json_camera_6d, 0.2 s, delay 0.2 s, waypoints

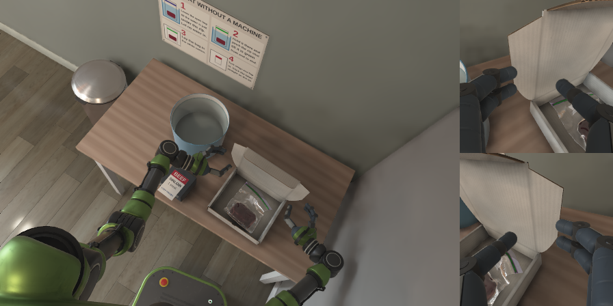R 263 212 1316, -4 -74 68, 99 4 10, 47, tips 0 -33 146, 12 32 147, -12 32 147. L -19 25 1360, 83 -16 53, 38 87 -32, 47, tips 0 33 145, 12 -31 146, -12 -31 146. Base. Camera 1481, 11 -38 -92
{"right": {"position": [0.263, 0.212, 1.316], "rotation": [0.099, -0.675, -0.731, 0.994, 0.038, 0.099], "gripper": 0.047, "thumb": [0.000, -0.033, 0.146], "index": [0.012, 0.032, 0.147], "middle": [-0.012, 0.032, 0.147]}, "left": {"position": [-0.019, 0.025, 1.360], "rotation": [0.413, -0.469, -0.781, 0.376, 0.869, -0.323], "gripper": 0.047, "thumb": [0.000, 0.033, 0.145], "index": [0.012, -0.031, 0.146], "middle": [-0.012, -0.031, 0.146]}, "base": [0.000, 0.000, 0.000]}

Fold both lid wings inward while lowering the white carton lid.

{"right": {"position": [0.294, 0.171, 1.339], "rotation": [0.094, -0.679, -0.728, 0.994, 0.022, 0.108], "gripper": 0.047, "thumb": [0.000, -0.033, 0.146], "index": [0.012, 0.030, 0.147], "middle": [-0.012, 0.032, 0.147]}, "left": {"position": [0.010, -0.017, 1.386], "rotation": [0.420, -0.471, -0.775, 0.391, 0.865, -0.314], "gripper": 0.047, "thumb": [0.000, 0.032, 0.145], "index": [0.012, -0.031, 0.146], "middle": [-0.012, -0.031, 0.146]}, "base": [0.000, 0.000, 0.000]}
